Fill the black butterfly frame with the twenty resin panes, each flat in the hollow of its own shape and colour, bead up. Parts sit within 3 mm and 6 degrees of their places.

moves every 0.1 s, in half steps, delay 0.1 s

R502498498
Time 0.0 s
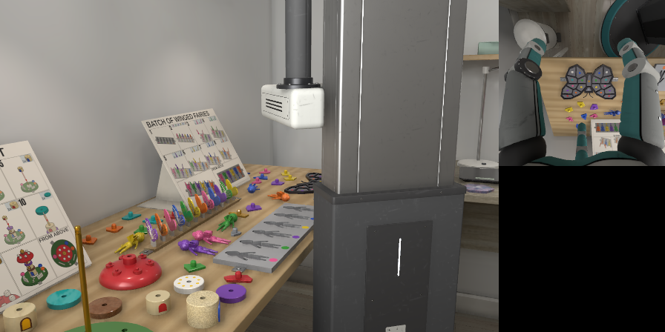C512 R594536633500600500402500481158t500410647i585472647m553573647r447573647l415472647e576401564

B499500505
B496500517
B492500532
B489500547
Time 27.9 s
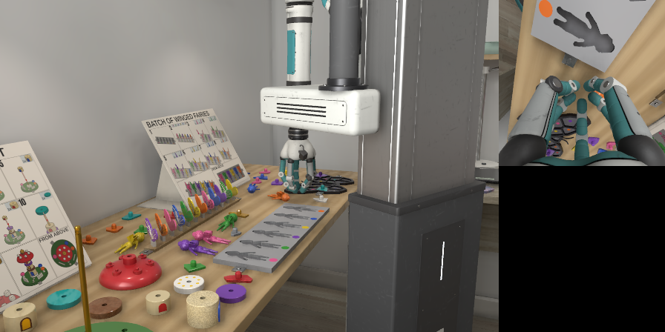C512 R534585582500600500443500582022t500481647i518494646m511515646r489515646l482494646e541421573

R453498437498542500500
R451496437498544500500
R444496427498548502500
R438496416498552502500
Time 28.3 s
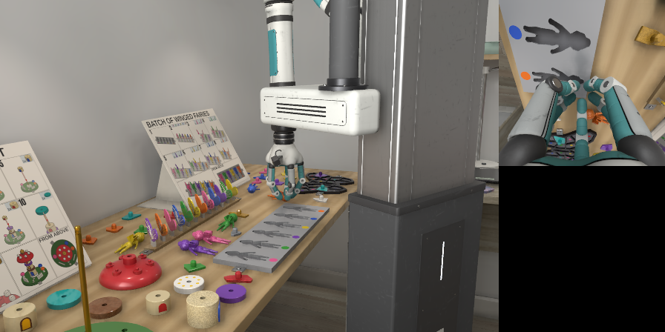C512 R521585565501600500477500597022t500481647i518494646m511515646r489515646l482494646e523421562

R432496409498558502500
R433498403500560502500
R436498406500558502500
R437498412498556502500
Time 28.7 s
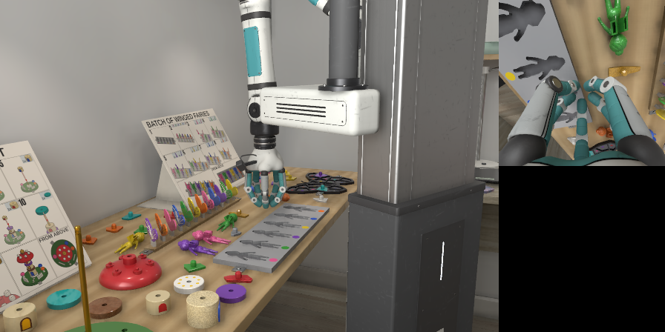C512 R508585547501600501515499599022t500481647i518494646m511515646r489515646l482494646e511420549

R437498412498556502500
R437500414500554502500
R446500426500548500500
R458496442498538500500
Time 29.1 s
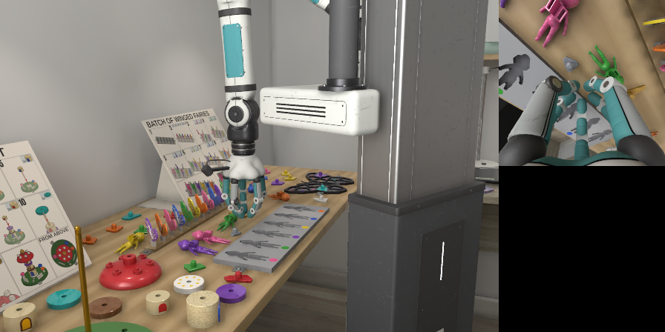C512 R494585528500600501553499585022t500481647i518494646m511515646r489515646l482494646e500421528

R471494463498524502500
R481494482498512502500
R492496494498506500500
R498496498
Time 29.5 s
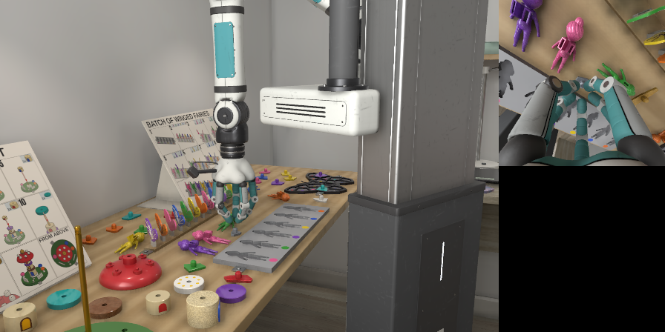C512 R489585520500600500566500575022t500481647i518494646m511515646r489515646l482494646e498421520

hold
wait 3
R504500501
hold
hold
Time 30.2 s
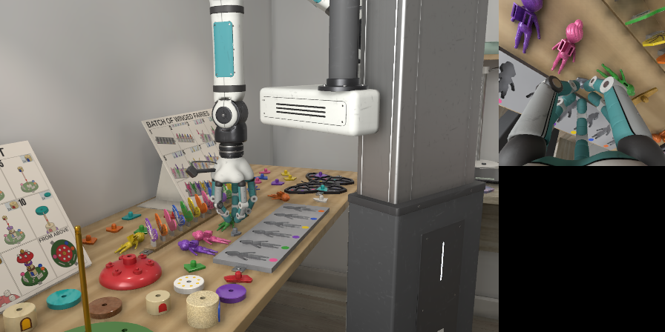C512 R489585521500600500567500575022t500481647i518494646m511515646r489515646l482494646e499421519

R504502501
R505514503
R507526503500498502500
R505530503
R504528501t500502500i499500500m499499500r501499500l502500500
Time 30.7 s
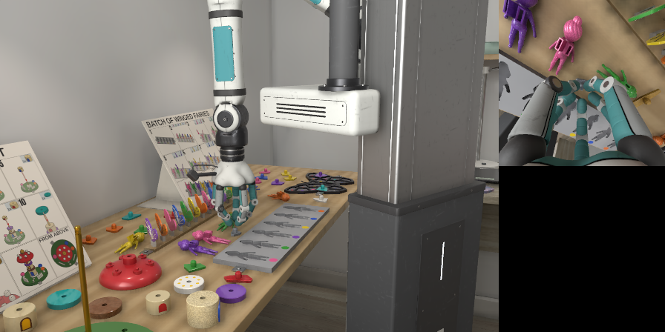C512 R489588521500600501566499575022t500481647i518494646m511515646r489515646l482494646e496424520

R504520499t500505500i496501500m497496500r502497500l505501500
R502512500t500505500
Rt500505500i496502500m497496500r503496500l505502500
Rt500501500i495502500m497496500r500500501l504502500
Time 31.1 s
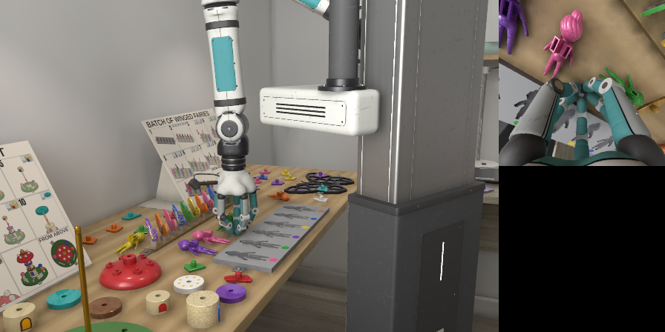C512 R489593521500600500566500575016t500485647i515495647m509513647r490514646l485495647e493428521

Rt500506496i492503495m495492495r505493495l508503495
Rt500512492i483505489m490485488r511486489l515505489
R502496502t500517489i478507483m487481483r514481484l520506484
R506474509500496500500m486480483r515480484l520506485
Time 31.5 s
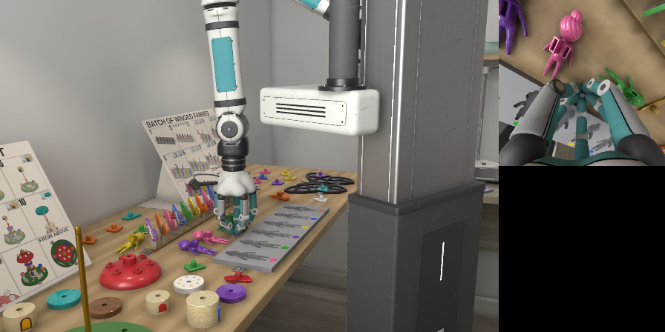C512 R489593521500600500566500575015t500485647i514495647m508512647r490514647l489497646e492428521

R515454521500492500500
R530456549500482500500t500512493i484506489m491486490r510486490l512504492
R544470574500470500500
R554486594500462500500t500514492i481506487m490484488r512484488l515505490
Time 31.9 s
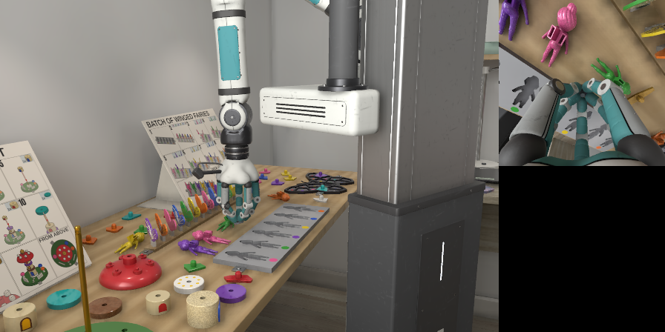C512 R492586527500600500560500580014t500485647i514495647m507513647r490514647l490497645e499421526

R559496606500458500500t500516491i479507485m489482486r513482486l517505488
R560498611502458500500t500515491i478508484m488482485r514481484l518506486
R560498611502456498500i479507485m489481485r509486489l519506486
R560496609502456498500
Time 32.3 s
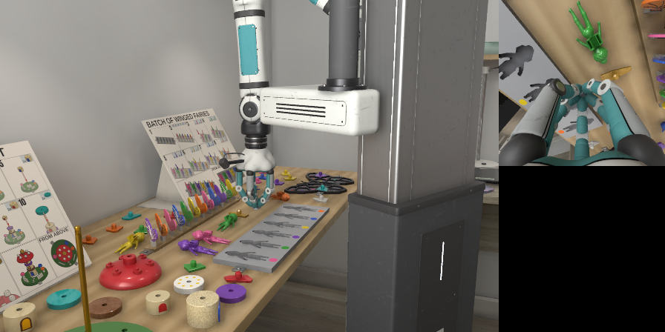C512 R505584549499600500533501594007t500489645i513496646m506511645r494509644l491497644e510420547

R557496608502458500500
R551496599502462500500
R543494591502466500500
R543492591500466500500
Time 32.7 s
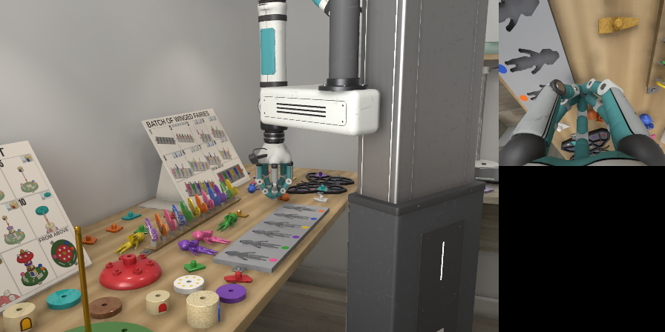C512 R518585572500600500502500600007t500489645i513496646m506511645r494509644l491497644e525421564

R550492601498462500500
R559496616498456500500
R569498624500450500500
R567500616502454500500
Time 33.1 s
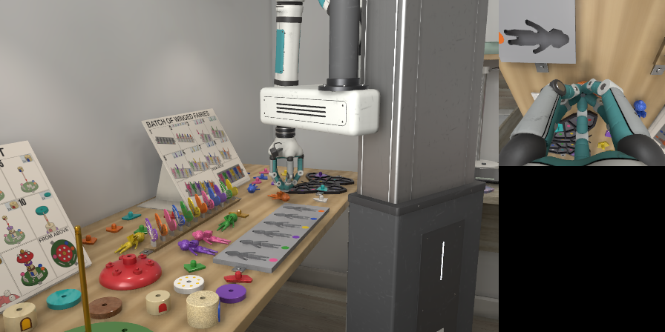C512 R529584593500600500474500597007t500489645i513496646m506511645r494509644l491497644e538422572

R562498609502456500500t500513492m490481486l519507486
R560498609502456500500
R560500609502456498500
R558502604502458498500
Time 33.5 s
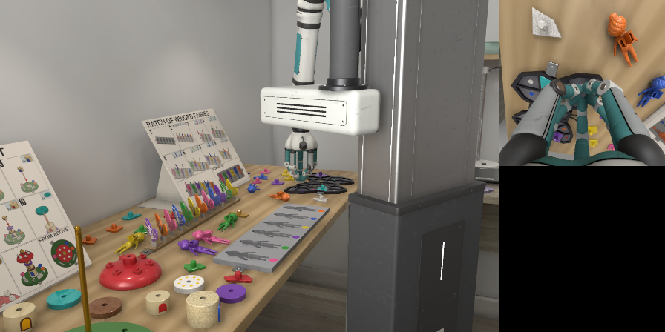C512 R543584618499600500443500582007t500489645i513496646m506511645r494509644l491497644e551427580

R551504589502464500500
R538508569502472500500
R524518544502482500500
R514522524500490498500m491480486r508486490
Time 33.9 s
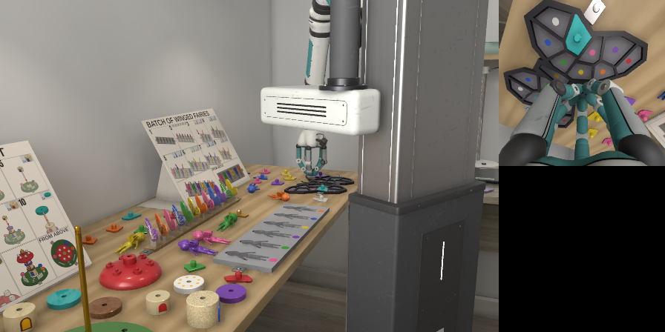C512 R554585638499600500423500563007t500489645i513496646m506511645r494509644l491497644e559435586

R506518509
R500512502502498500500
hold
hold
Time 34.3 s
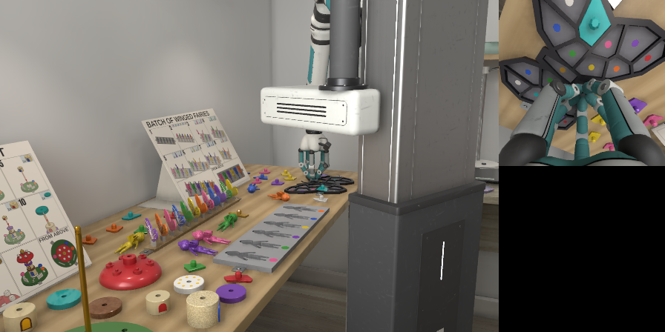C512 R556590642500600500420500559007t500489645i513495646m506511645r494509644l491497644e560440589

hold
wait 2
R499498496
hold
hold
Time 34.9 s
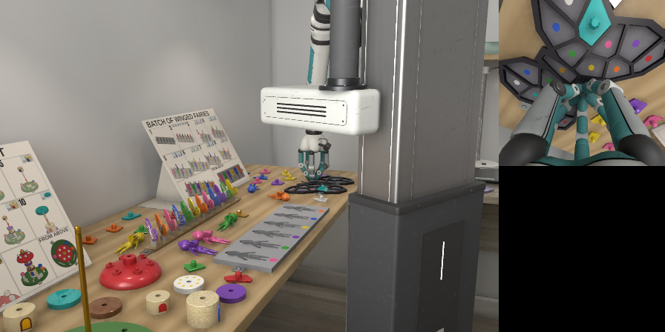C512 R556590642500600500419500559007t500489645i513495646m506511645r494509644l491497644e559440589

R502498498500520500500
R503498497500536500500
R503498497500526500500
Rm492479485l519507485
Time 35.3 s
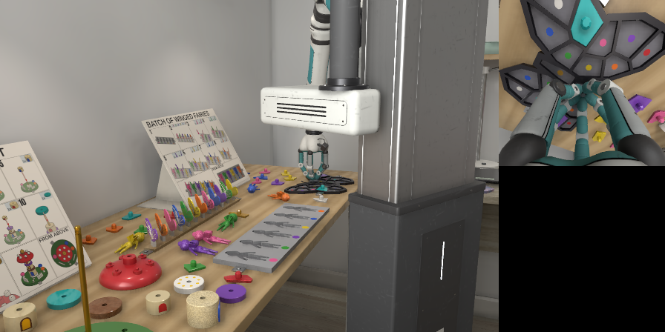C512 R556590641500600500428500570007t500489645i513495646m506511645r494509644l491497644e559439589

hold
R500498500
Ri478507485r507487491
R500500498
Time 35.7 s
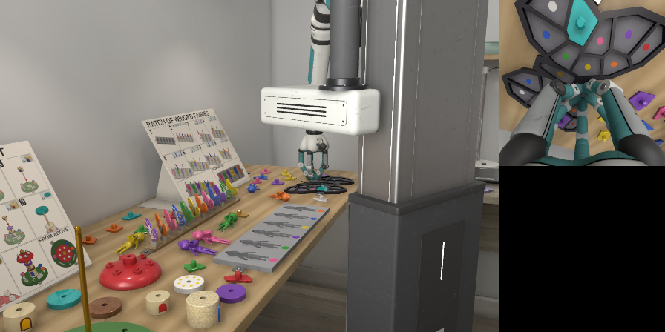C512 R556590642500600500431500572007t500489645i513495646m506511645r494509644l491497644e560439589

R500504498500502500500t500510494i483505489m493485489r505490493l515506489
R502506498t500503498i494502497m498494497r502496498l505502497
R502508498t500499500i501500500m501500500r500501500l499500500
hold
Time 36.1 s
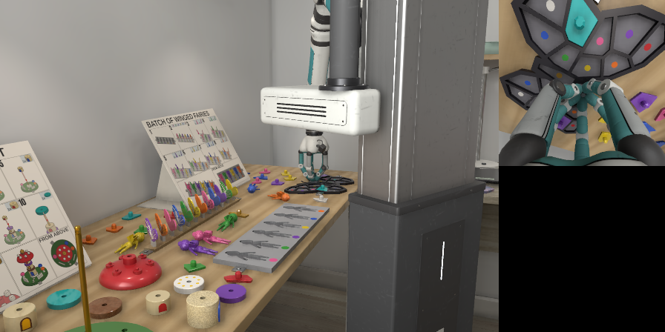C512 R556591641500600500432500573008t500488645i513495646m507511645r494510644l490497644e559440590

Rt500499500i501500500m500501500r500500499
Ri501500500m500500499r499500500l500500499
Rt500499499i501500499m500501499l499499499
R500494498m500500499
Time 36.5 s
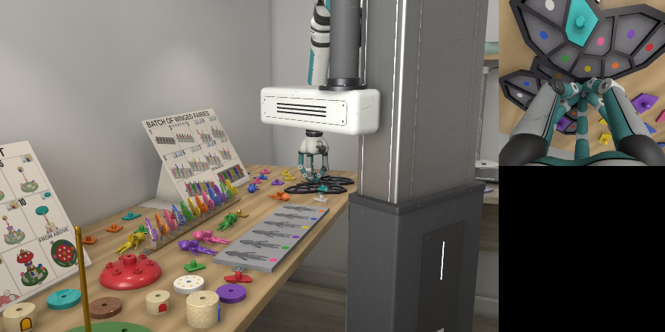C512 R556592641500600500432500573012t500486645i515494646m508513646r493511644l489497644e560441590

R496478491500496502500t500498500i501500500m501501500l499499500
R489460478500492500500
R472460459500486500500t500497501i501500501m502501501r498502501l497499502
R456470442500482500500i501500500m502501501r497503501l496499502
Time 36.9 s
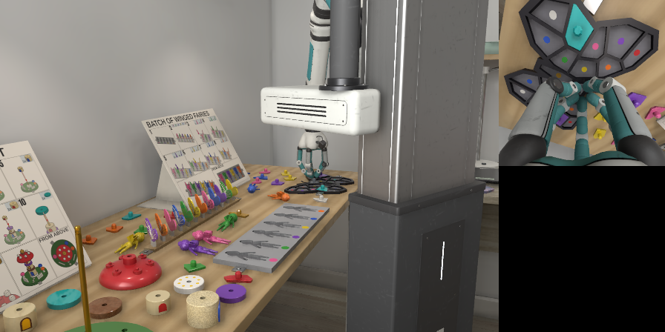C512 R554586638500600500429500570014t500485645i516494646m508514645r493511644l488496644e559437587

R448476436500480500500t500497501i501500500m502501501r497504502l495499502
R445476437500480500500i501500500
R442476435500480500500
R439478432500480500500m501501500
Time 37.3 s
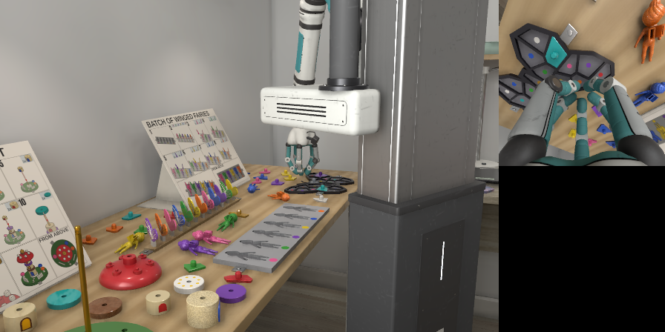C512 R542581625500600500419500558020t500481646i517494646m510515646r490514646l483495646e552428581

R437480428500478500500r499501500
R432482427498478500500
R426486427498478502500
R422488426498476502500
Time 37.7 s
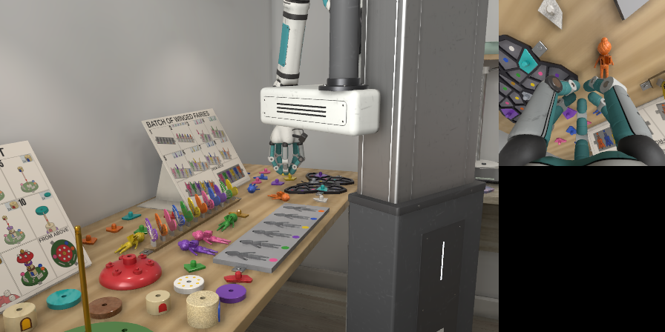C512 R527577609500600500410500544022t500481646i517494646m511515646r489515646l483495646e542421573

R418490426500476500500
R413492425500476500500
R407490425498476502500
R403490426498476502500
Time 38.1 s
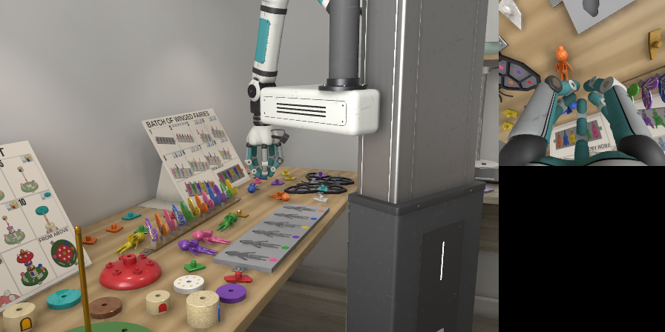C512 R508575593501600501404500526022t500481646i517494646m511515646r489515646l483495646e530417563

R399490427498476500500
R395490427498476500500
R394490430498476502500
R396492431498476502500
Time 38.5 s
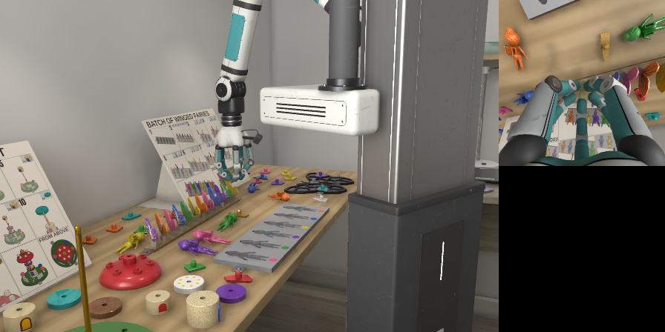C512 R485573576501600500400501508022t500481646i517494646m511515646r489515646l483495646e517417552

R397494435498476502500
R398496437498478502500
R396498440498478502500
R396502442500476500500
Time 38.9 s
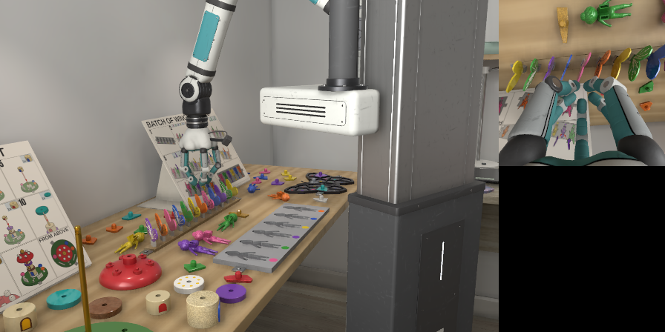C512 R458572560500600500401500488022t500481646i517494646m511515646r489515646l483495646e504421539

R394506450500476500500
R391510463498478502500
R395516487498480502500
R402518510498480502500
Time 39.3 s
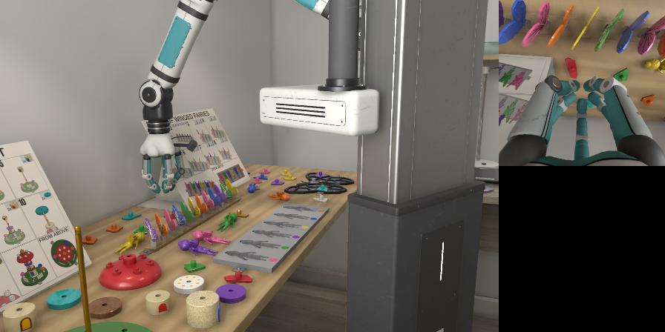C512 R437574553501600500404501473022t500481646i517494646m511515646r489515646l483495646e496428534

R419518523498480502500
R438518524500482502500
R453518521500482502500
R462516515500482502500
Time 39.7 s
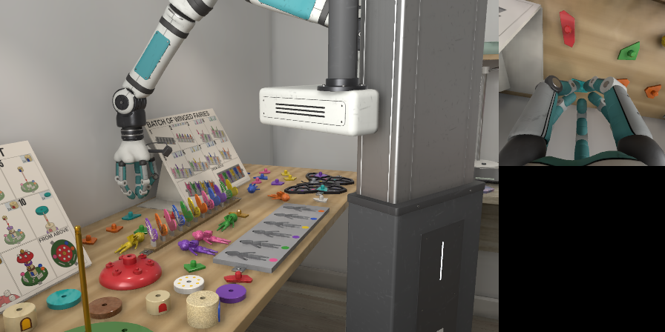C512 R418580558501600500410501457022t500481646i517494646m511515646r489515646l483495646e487444536

R474516510500482502500
R485514506500484502500
R495514503500490502500
R500512502
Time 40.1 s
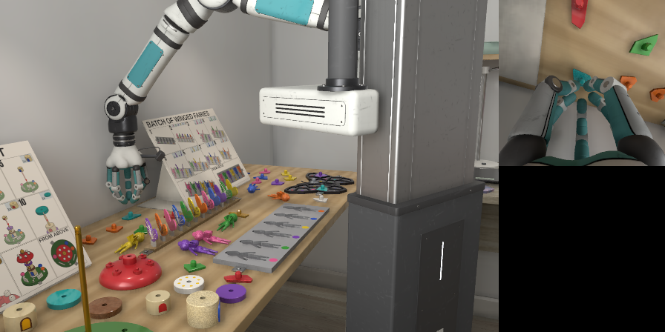C512 R414583559500600500415500448022t500481646i517494646m511515646r489515646l483495646e485449536

R502506500
R502500500
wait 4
R504496499
hold
